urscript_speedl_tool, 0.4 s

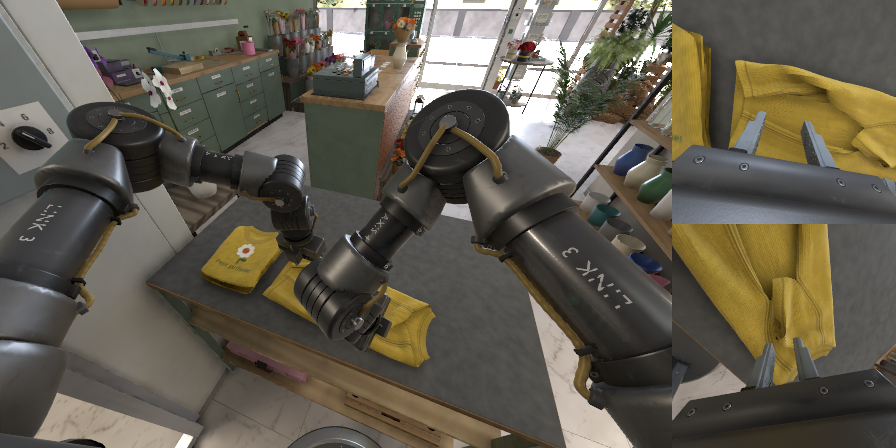R 92 543 250, 32 90 31, 48 -44 76, 27. L -79 529 406, 6 99 12, 90 0 -43, 50. Base. Camera 1403, 0 68 73, 100 0 0

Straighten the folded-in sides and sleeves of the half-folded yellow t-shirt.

speedl(in_tool([-0.017, 0.029, -0.048, 0.33, -0.02, -0.02]), a=5) # right
rq_move(193) # right
speedl(in_tool([0.000, 0.000, 0.000, 0.00, 0.00, 0.00]), a=5) # left
rq_move(139) # left
set_base([0.000, 0.000, 0.000])
